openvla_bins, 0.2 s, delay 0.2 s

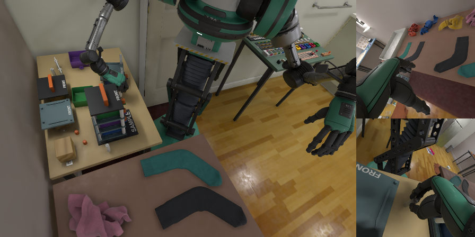R -305 -152 961, -15 58 80, 99 7 13, 7, tips 15 37 123, 24 59 125, 7 59 125, -10 41 57, -22 41 52. L 419 52 587, -18 58 79, 31 -73 60, 96, tips 15 12 123, 21 -106 124, 4 -106 126, -13 -107 122, -28 -104 102. Base. Camera 1599, 18 -57 -80

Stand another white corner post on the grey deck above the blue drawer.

134 108 101 129 128 128 0 128 128 128 128 128 128 128 128 128 128 128 128 128 128 128 128 128 128 128 128 128 255 128 128 128 128 128 128 128 128 128 128 128 128 128 128 128 128 128 128
